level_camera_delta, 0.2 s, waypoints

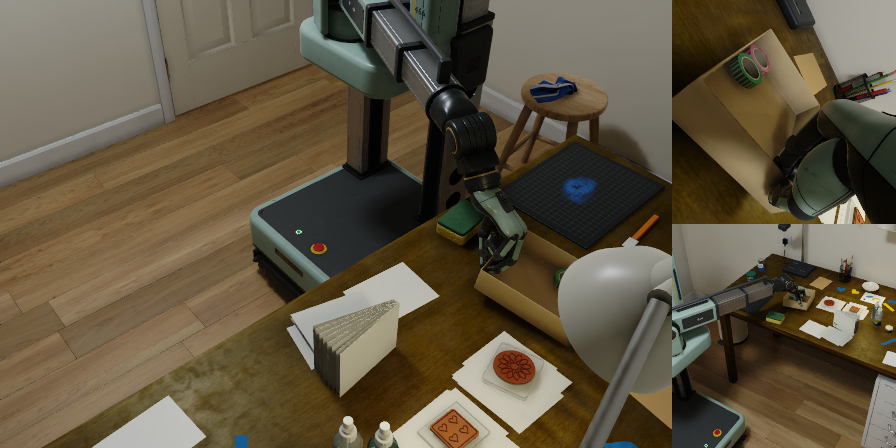R 275 863 888, -26 92 -28, 79 3 -61, 0, tips 15 39 124, 24 51 125, 5 52 125, -10 43 56. Camera 927, 0 65 76, 100 0 0

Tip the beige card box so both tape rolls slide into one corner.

R494520503494500489500t502518493i497491496m500492496r500500500
